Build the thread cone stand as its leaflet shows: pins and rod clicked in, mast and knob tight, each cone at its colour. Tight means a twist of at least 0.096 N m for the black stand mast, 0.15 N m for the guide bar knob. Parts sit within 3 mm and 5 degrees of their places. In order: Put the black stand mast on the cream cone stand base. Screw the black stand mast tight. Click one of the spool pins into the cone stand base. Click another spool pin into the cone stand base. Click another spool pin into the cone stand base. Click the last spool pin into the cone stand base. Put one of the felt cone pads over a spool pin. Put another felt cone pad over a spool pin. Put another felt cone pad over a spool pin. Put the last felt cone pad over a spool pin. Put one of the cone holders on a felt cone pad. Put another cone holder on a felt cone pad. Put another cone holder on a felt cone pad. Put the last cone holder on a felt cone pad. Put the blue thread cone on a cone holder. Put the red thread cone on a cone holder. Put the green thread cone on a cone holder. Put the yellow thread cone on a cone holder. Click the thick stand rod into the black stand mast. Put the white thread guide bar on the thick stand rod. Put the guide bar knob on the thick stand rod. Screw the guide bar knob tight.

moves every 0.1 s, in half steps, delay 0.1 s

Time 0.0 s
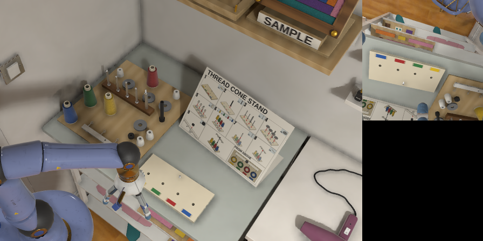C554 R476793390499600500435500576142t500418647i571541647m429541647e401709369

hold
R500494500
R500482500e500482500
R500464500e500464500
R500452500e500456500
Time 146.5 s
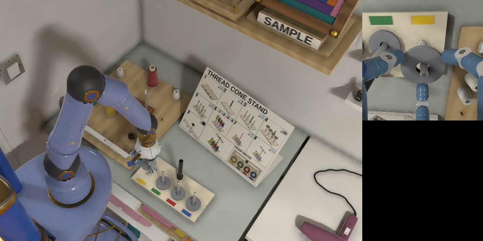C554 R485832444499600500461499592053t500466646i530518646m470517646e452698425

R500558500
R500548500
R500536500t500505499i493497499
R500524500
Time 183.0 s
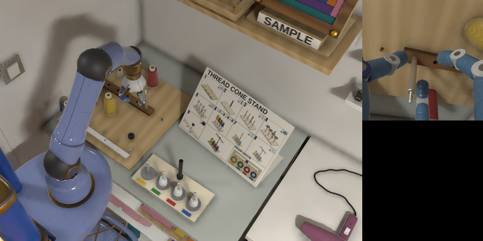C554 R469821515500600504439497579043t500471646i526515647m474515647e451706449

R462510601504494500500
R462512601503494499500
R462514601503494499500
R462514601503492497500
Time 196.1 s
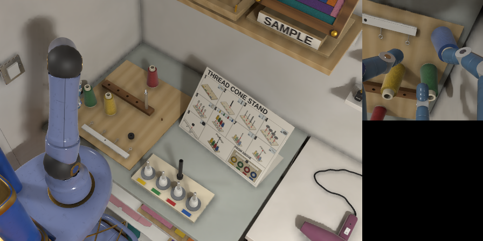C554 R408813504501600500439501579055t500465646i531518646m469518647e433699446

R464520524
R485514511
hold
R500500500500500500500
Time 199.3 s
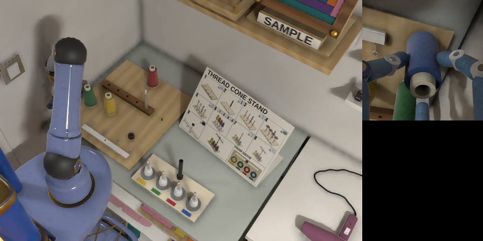C554 R400834509500600500437500578039t500472646i524514646m477513646e431710464

R544458466500504500500e527468446
R565456453500504500500i489494496e528462432
R577460445498504499500
R581464440498504499500
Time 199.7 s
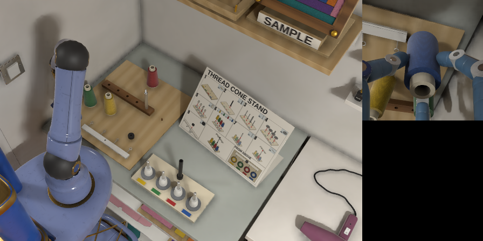C554 R407826504500600501439499579039t500472646i524514646m477513646e436703453

R582468439498506499500
R584472437
R584474437498504499500
R584474437498506499500
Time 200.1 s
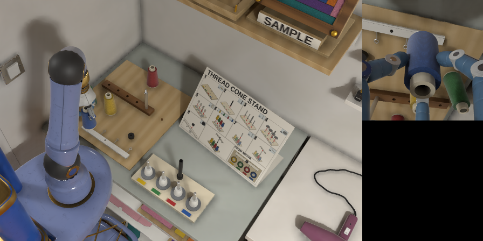C554 R425819491500600501442499581039t500472646i524514646m477513646e436695434

R584474437
R584476437498504499500
R587478436498506499500
R587480436
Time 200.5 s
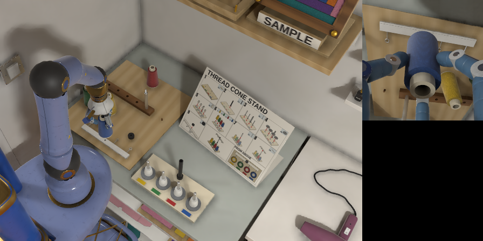C554 R443813478500600501444499583039t500472646i524514646m477513646e427692421

R585480436498504499500
R586480434498506499500
R588482435
R588482435497504497500
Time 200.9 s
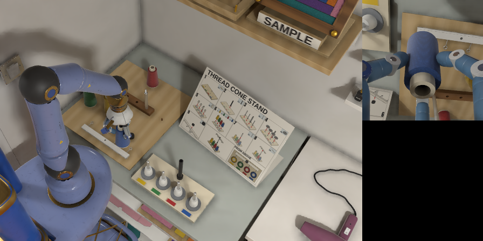C554 R463809462499600501448498586039t500472646i524514646m477513646e423691417

R586482434497506497500
R586484434498506499500
R586486434498504499500
R588488435499504497500
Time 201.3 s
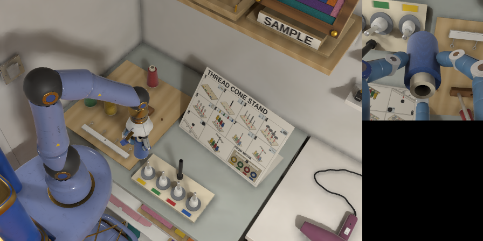C554 R481805449499600501451499587039t500472646i524514646m477513646e427691416

R586488434497506497500
R587488432496506498500m511492495
R587490432498506499500
R585494431
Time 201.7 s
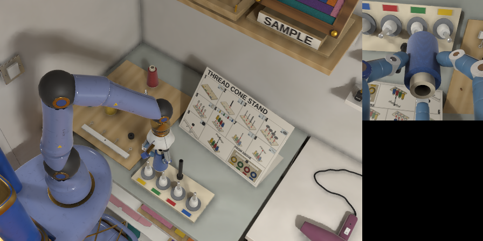C554 R500802434499600501454499589039t500472646i524514646m477513646e437693415

R585496431499504497500
R583498435499506497500e559520479
R577504439
R563510448498504499500
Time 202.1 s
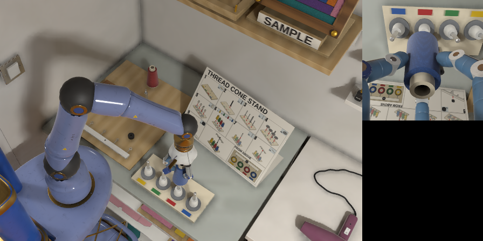C554 R518802420499600501458499591039t500472646i524514646m476513646e449696412

R546512463
R526514478499502497500
R513512490
R503506497
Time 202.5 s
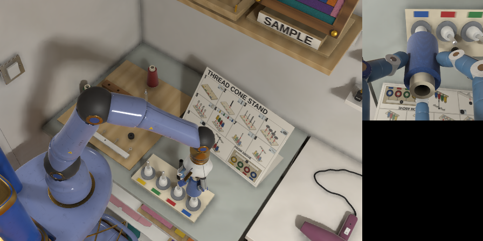C554 R528804412499600500459499591039t500472646i524514646m476513646e458700409

hold
hold
R500508504
R503518508
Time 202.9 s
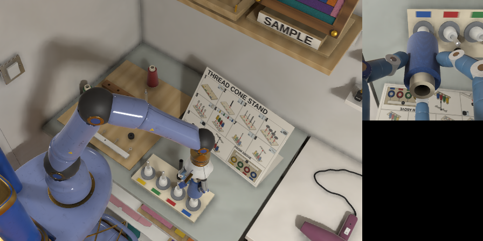C554 R528805411500600500460500591039t500472646i524514646m476513646e459700408

R501524507
R499526502503500499500
R500538500
R500550500
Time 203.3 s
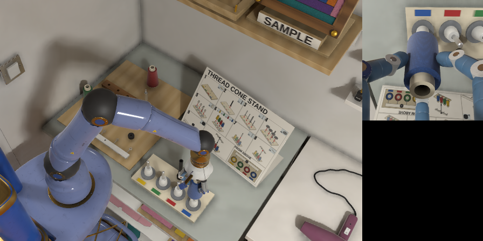C554 R529810413500600501459499591039t500472646i524514646m476513646e461701408

R502560501
R500562500
R500556500
R500546500
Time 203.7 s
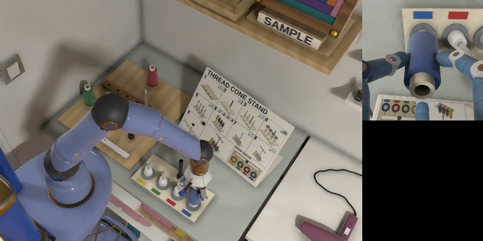C554 R529823413500600501459499591039t500472646i524514646m476513646e468705408

R500534500
R500522500
R500510500
hold
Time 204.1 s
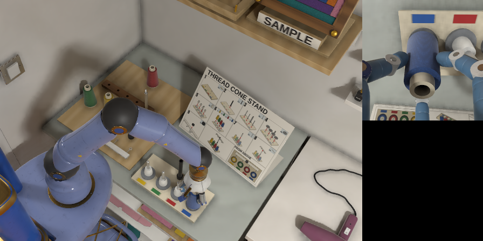C554 R529831412500600501460499591039t500472646i524514646m476513646e473709408

hold
R498502499500496500500t500505498i495497498m506497498
R498502499500494500500t500499500i499500500m501500500
R500502500500494500500i501500500m499500500
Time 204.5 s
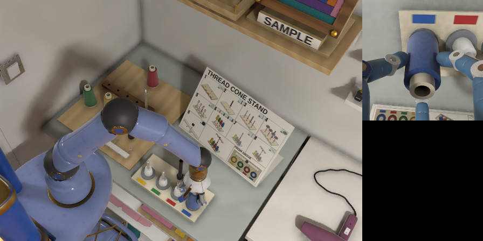C554 R529831412501600501458499591040t500472646i524514646m476513646e473709408

R500500500499494502500t500498500i502500500m499501500
Rt500498500i502501500m499501500
R499494502500498500500t500497500i503501500m498501500
R499478502t500495500i505502500m495503500
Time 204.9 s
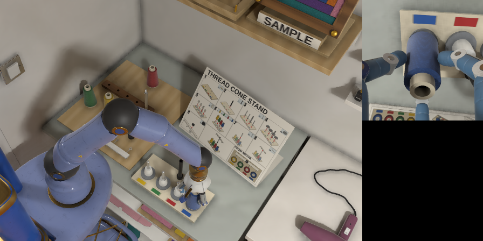C554 R529831412500600501455499589044t500469646i526515646m474514646e473709407

R498458499i504502500m495503500
R500444500m496503500
R498442504
R494452519
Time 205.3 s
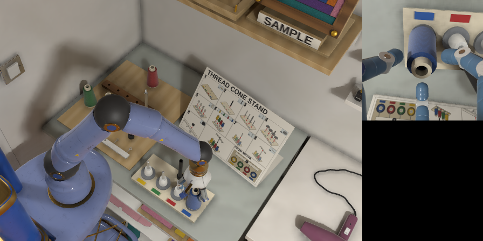C554 R529821413500600501455499589054t500464646i530517646m469517647e468705408

R488466538t500500501
R481478566
R476484590502502501500i501501500
R471488601
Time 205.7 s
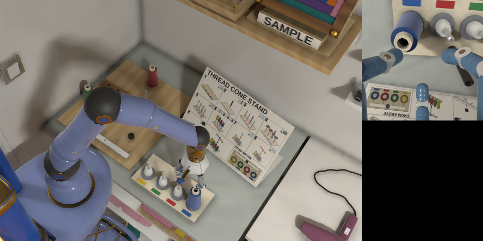C554 R526814423500600501455499589055t500464647i530517646m469518647e463702411

R471490603
R471492603503500499500
R471494603503502499500
R471494603
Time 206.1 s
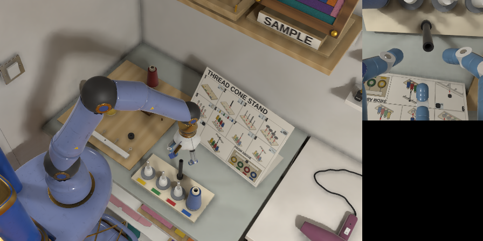C554 R519812446501600502456499590056t500464647i531518646m469518647e459700418

R471496603
R470496604502500501500
R471496603504502500500
R471498603
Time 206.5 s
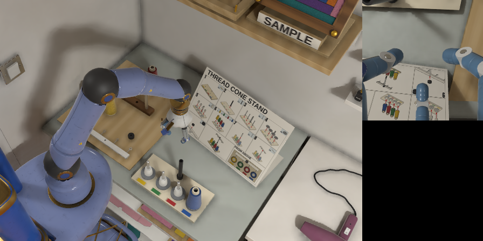C554 R514812465501600502457499590056t500464647i531518646m469518647e459701426

R471500603
R471500603
R469500602502502501500
R469500602503502499500
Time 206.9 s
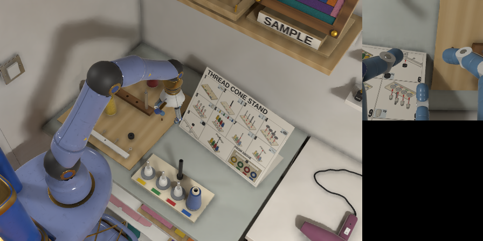C554 R506811491501600503458498591056t500464647i531518646m469518647e460704436

R471500601
R471502603
R471502603504502500500
R471502603
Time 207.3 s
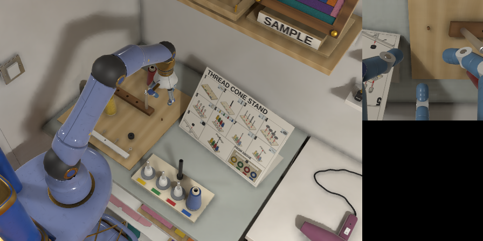C554 R500812513502600503459498591056t500464647i531518646m469518647e461710448

R471502601
R471504601
R470506600503502499500
R469508602
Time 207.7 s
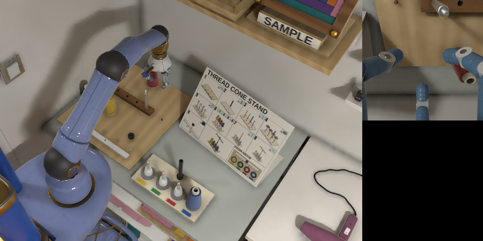C554 R494812535502600504459497591056t500464647i531518646m469518647e461720461

R471510601
R474512593504500500500
R477512581504502500500
R484514560
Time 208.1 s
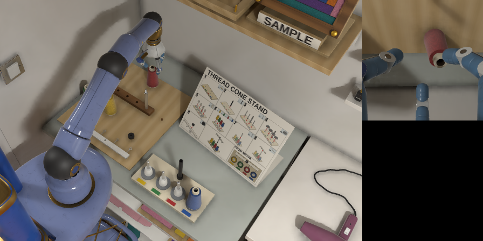C554 R488814554502600505460496592056t500464647i531518646m469518647e459735476

R488516538
R497508518
hold
R500500500
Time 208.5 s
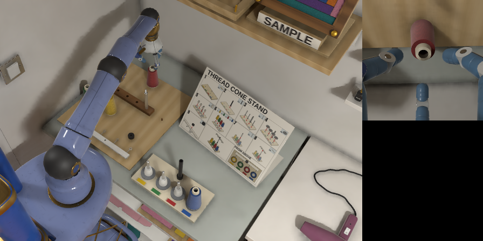C554 R485817563502600506461496592056t500464647i531518646m469518647e456747484

hold
R500502500
R500514500
R497530501501500498500
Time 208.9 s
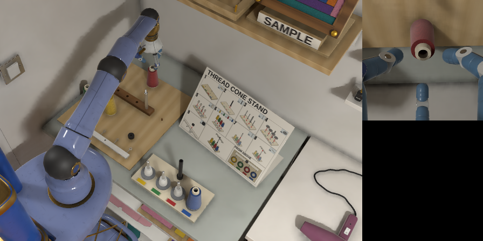C554 R485818564502600506461495592056t500464647i531518646m469518647e456747483

R497548501
R497558501
R500554500
R500542500
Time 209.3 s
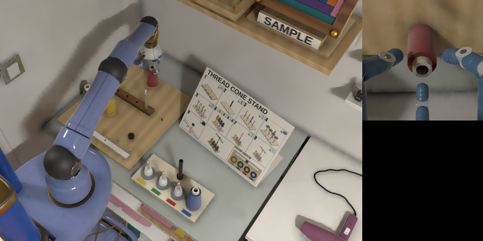C554 R485828564503600506461496592056t500464647i531518646m469518647e457749484

R500530500
R500522500
R500512500
hold
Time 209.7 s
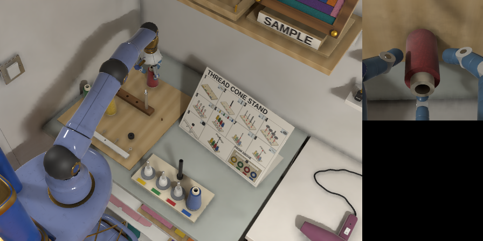C554 R485835564503600506461495592056t500464647i531518646m469518647e457752485

R500500500
hold
Rt500504500i498499501m502499500
Rt500506500i496498501m504498500
Rt500506500i496498500m504498500
Rt500506500i495497500m504498500
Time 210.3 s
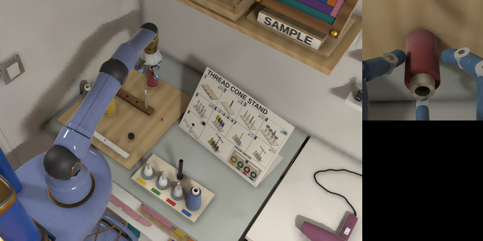C554 R485835564503600506461495592050t500469647i529517647m471517647e457752485

Rt500506500i495497500m504498500
R500500500t500506500m504498500
Rt500501500i498499500m501499500
Rt500504498i495497498m505497498
Rt500508496i490494495m510494496
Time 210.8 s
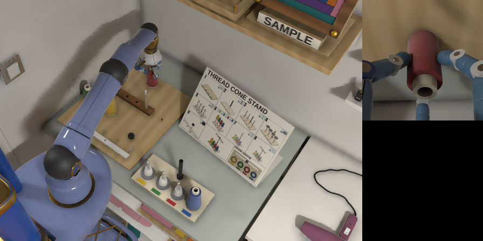C554 R485835564503600506461495592040t500474647i525515647m474515647e457753485

Rt500511495i486492494m513492494
Ri487492495m512493495
hold
hold
Rt500509497
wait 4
R501496498
R502484496
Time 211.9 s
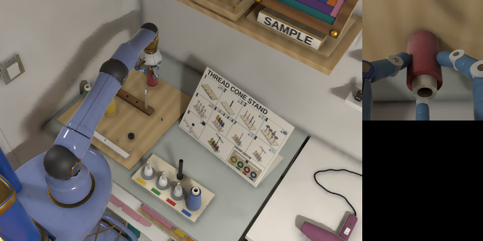C554 R485835564503600506461495592039t500475646i524514646m475514646e457753485

R503468488
R507456466
R514450441500502500500
R519450417500504500500
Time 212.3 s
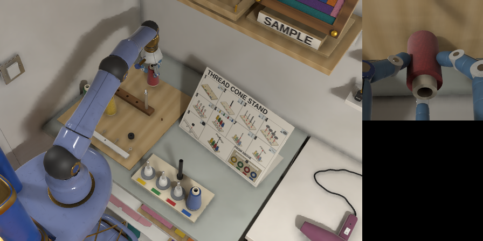C554 R486828559503600507461495592039t500475646i524514646m475514646e458745482

R522452405
R522454399499502502500
R523458397497504501500
R524462395
